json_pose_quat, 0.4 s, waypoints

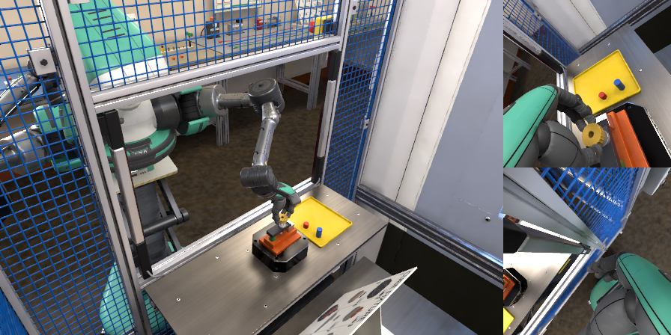R 281 -106 378, 18 79 -58, 35 -60 -72, 96, tips 15 -12 123, 21 106 124, 4 106 125, -13 107 122, -28 104 102. L 541 255 143, -2 1 -100, 26 -97 -1, 25, tips 15 -26 124, 24 -67 125, 6 -65 125, -10 -43 56, -22 -42 51. Base. Camera 1100 -258 821, -67 48 -56, 57 82 2
{"right": {"position": [0.281, -0.106, 0.378], "rotation": [0.429, -0.880, -0.120, -0.164], "gripper": 0.096, "thumb": [0.015, -0.012, 0.123], "index": [0.021, 0.106, 0.124], "middle": [0.004, 0.106, 0.125], "ring": [-0.013, 0.107, 0.122], "little": [-0.028, 0.104, 0.102]}, "left": {"position": [0.541, 0.255, 0.143], "rotation": [0.006, -0.992, -0.130, 0.009], "gripper": 0.025, "thumb": [0.015, -0.026, 0.124], "index": [0.024, -0.067, 0.125], "middle": [0.006, -0.065, 0.125], "ring": [-0.010, -0.043, 0.056], "little": [-0.022, -0.042, 0.051]}, "base": [0.000, 0.000, 0.000]}

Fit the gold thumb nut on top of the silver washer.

{"left": {"position": [0.541, 0.255, 0.140], "gripper": 0.010, "thumb": [0.016, -0.041, 0.120], "index": [0.023, -0.060, 0.123], "middle": [0.006, -0.059, 0.123], "ring": [-0.011, -0.044, 0.055], "little": [-0.021, -0.042, 0.051]}}
